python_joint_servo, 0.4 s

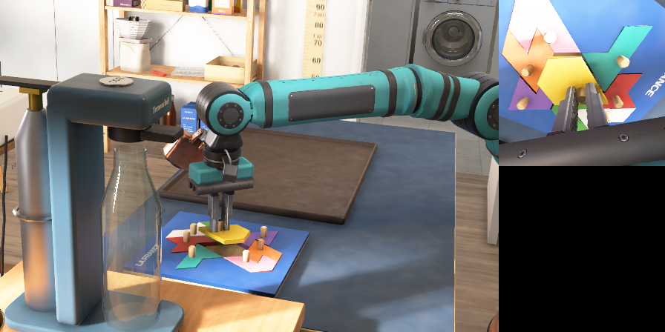R joints -30 39 53 0 87 84, 896 483 63, 0 -1 -100, 81 59 0, 12. Camera 612 1732 633, 17 -93 -33, -98 -20 4
arm.servo_j([-0.526, 0.684, 0.929, -0.006, 1.524, 1.463])
arm.gripper.move(0.012)

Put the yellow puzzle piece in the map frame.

arm.servo_j([-0.524, 0.682, 0.932, -0.006, 1.523, 1.461])
arm.gripper.move(0.000)
